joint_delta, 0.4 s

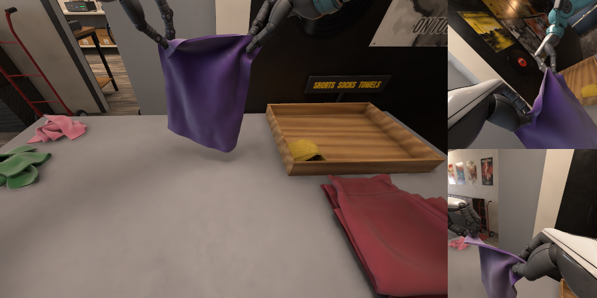R joints 133 37 -98 86 107 -44 53, 612 -56 1189, 2 62 -78, 97 17 16, 0, tips 15 35 125, 21 48 125, 6 50 127. L joints 117 43 -72 88 97 -56 5, 614 119 1200, 31 -32 -90, -63 64 -44, 2, tips 15 -37 125, 21 -54 126, 4 -53 126. Torso joints 221. Base. Head 0 43. Camera 188 0 1279, 73 0 -68, 0 -100 0

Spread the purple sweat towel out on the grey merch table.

R504486499473491485484500t504535484i497479488m499486492 L498486494483493494495498t505466483i498525488m501511494
